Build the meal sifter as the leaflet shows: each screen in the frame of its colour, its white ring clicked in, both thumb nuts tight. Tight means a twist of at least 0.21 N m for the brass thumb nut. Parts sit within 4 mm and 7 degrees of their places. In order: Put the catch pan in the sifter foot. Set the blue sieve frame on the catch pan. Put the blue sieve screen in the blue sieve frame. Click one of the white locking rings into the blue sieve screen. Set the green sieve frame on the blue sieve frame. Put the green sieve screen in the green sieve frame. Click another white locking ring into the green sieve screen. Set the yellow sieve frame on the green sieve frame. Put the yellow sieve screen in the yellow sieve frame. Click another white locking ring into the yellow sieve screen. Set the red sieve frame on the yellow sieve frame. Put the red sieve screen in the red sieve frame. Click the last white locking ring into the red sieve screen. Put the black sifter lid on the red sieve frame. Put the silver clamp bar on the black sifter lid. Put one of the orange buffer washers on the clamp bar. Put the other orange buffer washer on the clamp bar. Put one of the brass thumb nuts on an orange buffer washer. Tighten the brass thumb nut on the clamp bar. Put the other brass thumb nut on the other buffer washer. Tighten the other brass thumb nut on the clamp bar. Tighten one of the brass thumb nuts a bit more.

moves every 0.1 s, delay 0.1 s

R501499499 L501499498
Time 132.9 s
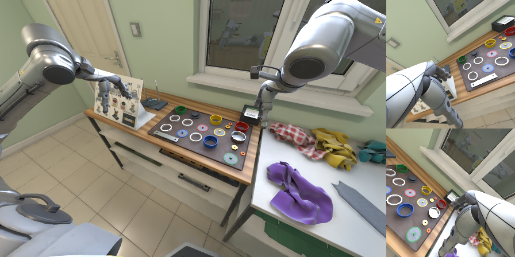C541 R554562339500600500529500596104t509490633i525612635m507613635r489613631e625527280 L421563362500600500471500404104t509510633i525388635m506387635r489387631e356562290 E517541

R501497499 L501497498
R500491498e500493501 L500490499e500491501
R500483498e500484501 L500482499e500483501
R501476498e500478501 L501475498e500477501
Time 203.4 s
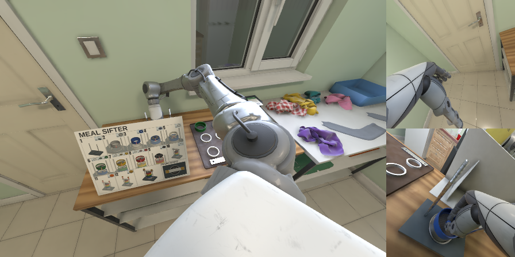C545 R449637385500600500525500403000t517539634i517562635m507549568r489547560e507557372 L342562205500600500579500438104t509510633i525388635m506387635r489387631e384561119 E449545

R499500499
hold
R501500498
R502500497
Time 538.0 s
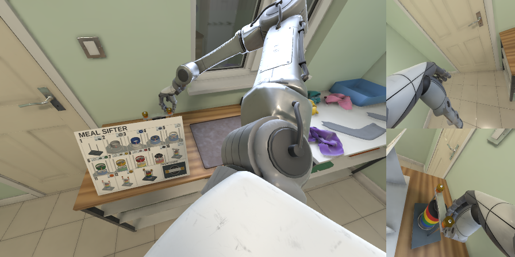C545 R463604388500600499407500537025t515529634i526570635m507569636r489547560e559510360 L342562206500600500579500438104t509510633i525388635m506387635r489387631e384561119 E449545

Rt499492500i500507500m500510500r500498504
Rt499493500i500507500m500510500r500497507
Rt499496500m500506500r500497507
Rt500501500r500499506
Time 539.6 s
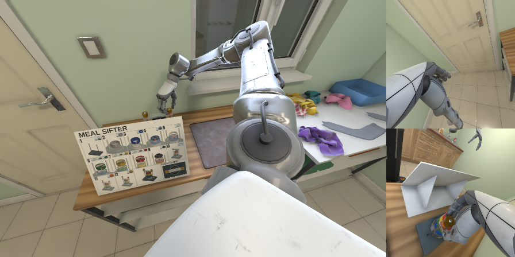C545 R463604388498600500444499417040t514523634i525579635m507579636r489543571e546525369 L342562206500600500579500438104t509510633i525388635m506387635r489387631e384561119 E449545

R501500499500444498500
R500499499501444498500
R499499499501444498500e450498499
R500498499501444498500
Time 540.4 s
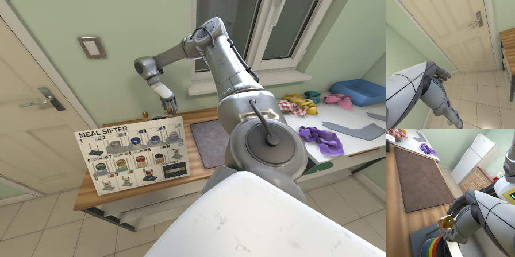C545 R464605388498600498586501449040t514523634i525579635m507579636r489543571e513524370 L342562205500600500579500438104t509510633i525388635m506387635r489387631e384561119 E449545

R501498500502445499500e495482494
R501499500502444499500
R501499500502444500500
R501498501501444500500
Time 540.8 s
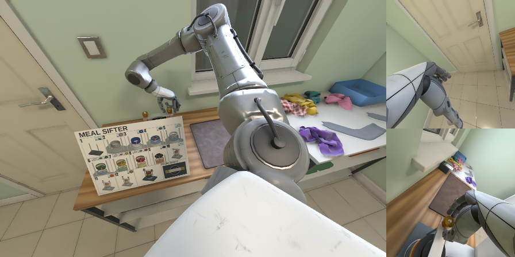C545 R464605388500600499596501528040t514523634i525579635m507579636r489543571e513516368 L342562205500600500579500438104t509510633i525388635m506387635r489387631e384561119 E449545

R501498501501444500500
R501498500501445500500
R501498500501445501500
R501499500501444501500
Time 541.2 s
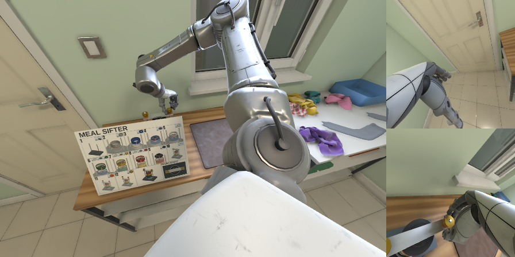C545 R464604388501600498546501589040t514523634i525579635m507579636r489543571e525511367 L342562205500600500579500438104t509510633i525388635m506387635r489387631e384561119 E449545

R501499500501444501500e551498493
R501498499501444501500
R501498499500445502500
R501498500500459502500
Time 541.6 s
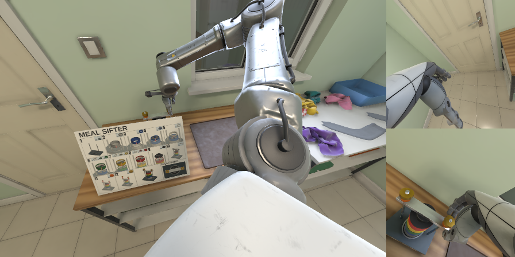C545 R463604388502600500466501594040t514523634i525579635m507579636r489543571e545511365 L342562206500600500579500438104t509510633i525388635m506387635r489387631e384561119 E449545

R502498501501480502500
R500499500500495502500
hold
Rm499499500
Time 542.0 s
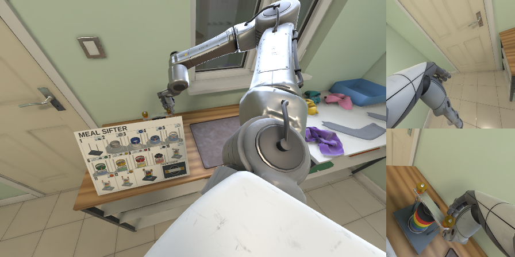C545 R463604388501600500442500581040t514523634i525579635m507579636r489543571e556513363 L341562206500600500579500438104t509510633i525388635m506387635r489387631e384561119 E449545

Rt501504500i500497500m499496500
R502499500t501505500i500496500m500494500
Ri500496500
Rt501504500i500496500m500494500
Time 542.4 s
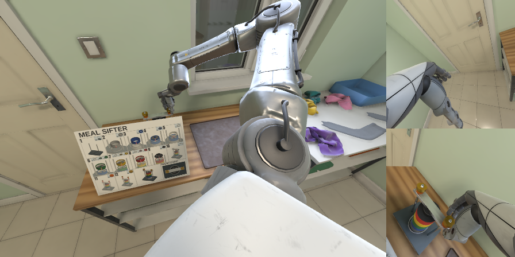C545 R463604388500600500442500582033t515526634i525576635m507575636r489543571e556513363 L342562206500600500579500438104t509510633i525388635m506387635r489387631e384561119 E449545

Rt501503500i500496500m500494500
Rt501503500i501496500m500494500
Rt501503500i500496500m500494499
Rt501504500i500496500m500500499
R501499498500514500500t500501500i500499500m500498499
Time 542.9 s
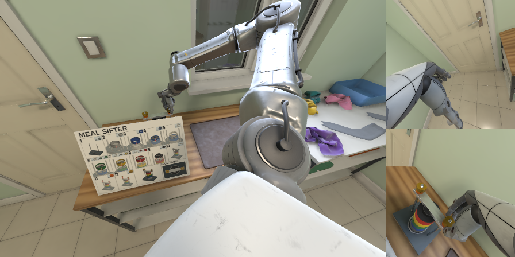C545 R463604388500600500442500582024t515530634i526571635m507569636r489543571e556513363 L342562206500600500579500438104t509510633i525388635m506387635r489387631e384561119 E449545

R501500498500536500500t500506498i500498499m500495498r500500499e466491508
R500500499500550499500t501510497i499495498m500492497r500500497
R499499499501555499500t501512497i499493498m499491497
R499499499501556499500t501512497r500500497e439496507
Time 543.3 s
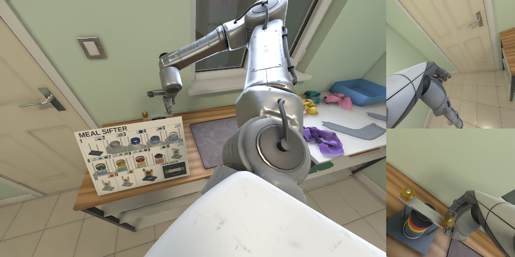C545 R464605388500600499482501598022t515531634i526571635m507568635r489544570e545511365 L341562206500600500579500438104t509510633i525388635m506387635r489387631e384561119 E449545

R500499499501555499500t501512497r500500497
R500498500500556499500t501512497r500500497
R500499500500556499500t501512497r500500497
R500499500500556499500t501513497m500494498r500501497
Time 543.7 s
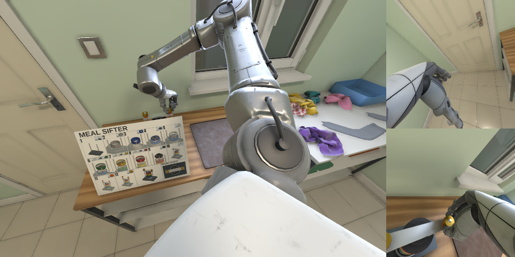C545 R464604388499600499559501581021t515531634i526569635m506567635r489544566e524511367 L342562206500600500579500438104t509510633i525388635m506387635r489387631e384561119 E449545

R500499500500555499500t500513497r500501497e470515502
R501499501500556500500t500513497r500501497
R501499501500556500500t500512497r500501498
R501499501500555500500t500512497
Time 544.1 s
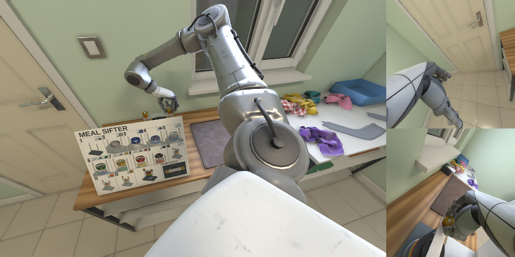C545 R464604388500600500599500513021t515531634i526569635m506567635r489545562e513517369 L342562205500600500579500438104t509510633i525388635m506387635r489387631e384561119 E449545

R502499501500555500500t500512496r500502499e499518505
R502499501500556500500t500512496
R502500501500556500500t500513496
R503499501500556501500t500513497
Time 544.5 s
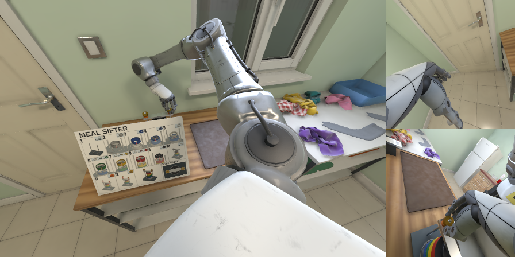C545 R463604388500600500578500437021t515531634i526569635m506567636r489547560e513525371 L342562205500600500579500438104t509510633i525388635m506387635r489387631e385561119 E449545

R503499501500556501500t500512497e532507503
R503499500500556501500t500512497
R503499500500556501500t500513497
R504499500500556501500t500513497
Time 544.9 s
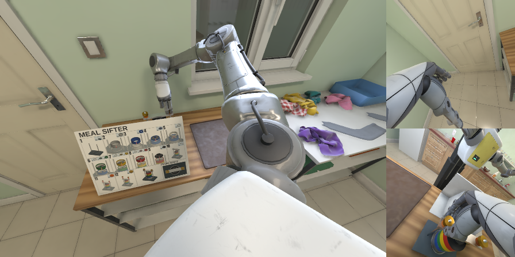C545 R463604388501600501508501400021t515531634i526569635m506567635r489547560e526528372 L342562205500600500579500438104t509510633i525388635m506387635r489387631e384561119 E449545

R504499500500557501500t500513496e551492492
R503499499500557502500t500513496e551489488
R503499499500556502500t500513496
R503499499500556501500t500513497
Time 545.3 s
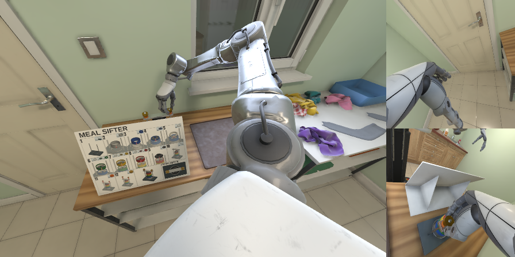C545 R463605388501600501433502426021t515531634i526569635m506567635r489547560e546525369 L342562205500600500579500438104t509510633i525388635m506387635r489387631e384561119 E449545

R503499498500556501500t500513497
R502499498500542502500t499512497
R502499498500520502500t499512497
Rt499512497
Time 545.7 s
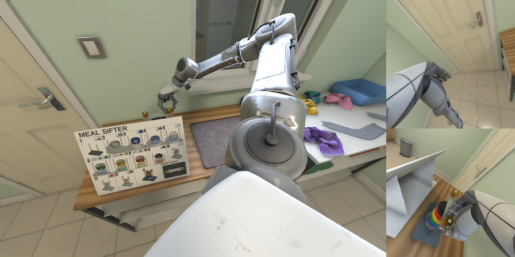C545 R463604389501600500400501491021t515532634i526570635m506568636r489547560e561521363 L342562206500600500579500438104t509510633i525388635m506387635r489387631e384561119 E449545

Rt499512497
Rt499511497
Rt500505499i499497500m500497499
Rt500499500i500501500m500499500
Rm500501500
Rt500499500
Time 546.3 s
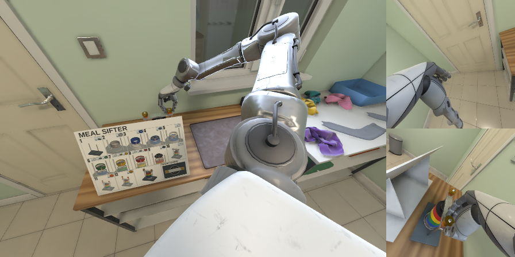C545 R463604388500600500400500495023t515531634i526571635m506568636r489547560e562520363 L342562205500600500579500438104t509510633i525388635m506387635r489387631e384561119 E449545

R501499498i500501500m500501500
Rt500499500i500502500m500502500
Rt499495500i500505500m500506500r500499501
Rt499492500i500507500m500511499r500498505
Rt499494500m500509499r500499506
Rm500504499r500499506
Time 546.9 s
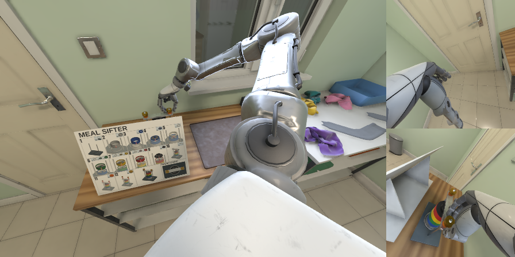C545 R463604388500600500400500495034t514526634i526576635m506575636r489546562e561520363 L342562206500600500579500438104t509510633i525388635m506387635r489387631e384561119 E449545

Rr500499506
hold
R501500499500486500500r500499503
R501500499500464500500
